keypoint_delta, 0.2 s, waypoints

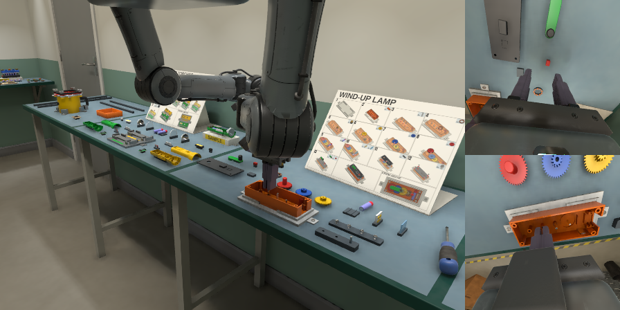R 105 387 844, 0 100 0, 71 0 -71, 3. L 84 365 1101, 0 100 0, 71 0 71, 44. Base. Camera 1245, 0 34 94, 100 0 0

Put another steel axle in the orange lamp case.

R500501500504501496498501503
